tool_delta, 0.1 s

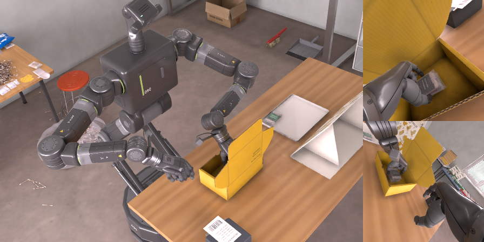R -135 1212 1041, 18 98 -2, 98 -18 -9, 39, tips 15 9 124, 15 84 125, 6 44 74, -10 40 66, -22 39 59. L 58 1337 1182, 1 100 1, -70 0 71, 38, tips 14 -11 124, 15 -82 125, 6 -45 63, -10 -42 56, -22 -41 51. Base. Camera 1381, -8 66 74, 99 11 0

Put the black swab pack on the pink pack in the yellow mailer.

R500500500500500500499t500500500i500500500m500500500r500500500l500500499 L500500500500500500509t500507500i500493500m500501506r500502504l500501503 B500500500
